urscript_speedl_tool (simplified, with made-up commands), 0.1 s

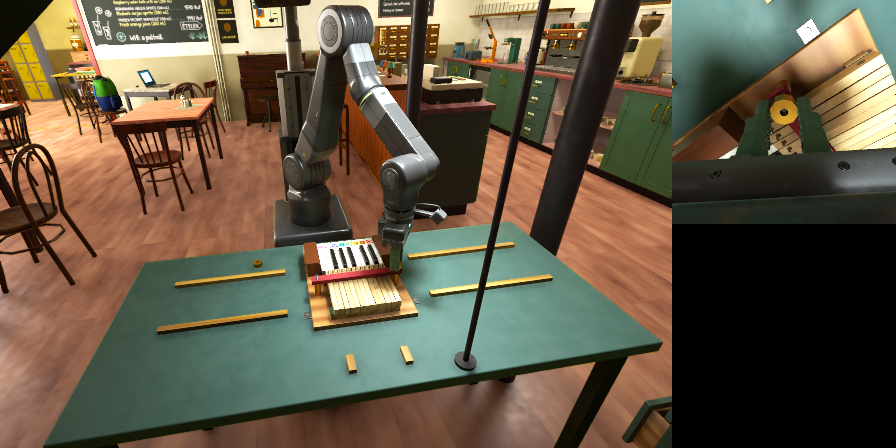R 130 493 686, 0 100 0, -37 0 -93, 23. Base. Camera 1323, -2 49 87, 100 3 0

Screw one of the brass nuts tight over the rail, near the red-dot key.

speedl(in_tool([0.000, 0.000, 0.000, 0.00, 0.00, 0.96]), a=5)
rq_move(178)
set_base([0.000, 0.000, 0.00])
